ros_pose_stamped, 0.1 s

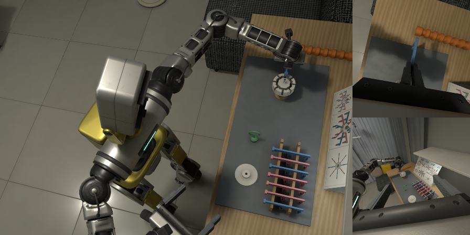R 375 -117 512, 23 93 -29, 97 -21 10, 110. L 349 616 134, -10 38 -92, 96 27 0, 5. Base. Camera 543 -226 1443, -33 28 -90, 85 50 -16
right_pose: {position: {x: 0.3746, y: -0.1172, z: 0.5122}, orientation: {x: -0.605, y: -0.527, z: -0.489, w: 0.341}}
right_gripper: {position: 0.1100}
left_pose: {position: {x: 0.3490, y: 0.6158, z: 0.1337}, orientation: {x: -0.592, y: -0.780, z: -0.123, w: 0.160}}
left_gripper: {position: 0.0049}
base: {forward: 0.0000, left: 0.0000, turn_left: 0.000}

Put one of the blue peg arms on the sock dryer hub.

right_pose: {position: {x: 0.3745, y: -0.1173, z: 0.5123}, orientation: {x: -0.605, y: -0.527, z: -0.489, w: 0.341}}
left_pose: {position: {x: 0.3485, y: 0.6149, z: 0.1307}, orientation: {x: -0.593, y: -0.779, z: -0.123, w: 0.160}}
left_gripper: {position: 0.0000}
